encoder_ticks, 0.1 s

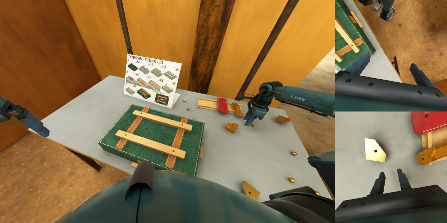R joints 77 74 -95 78 -90 73 -56, 432 -522 65, -2 0 -100, 87 -50 -1, 34. L joints 144 81 -121 128 -70 102 -113, 310 331 303, 1 0 -100, -34 94 0, 110. Torso joints 416. Base. Head -10 45. Camera 109 -14 546, 70 -12 -71, -17 -98 0
2926,2894,963,2939,1025,2878,1409,34,3686,2966,670,3506,1250,3213,762,110,416,0,0,2048,1934,2561

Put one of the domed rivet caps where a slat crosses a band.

2912,2873,959,2804,1062,2863,1289,34,3685,2966,670,3506,1249,3213,762,110,416,0,0,2048,1935,2560
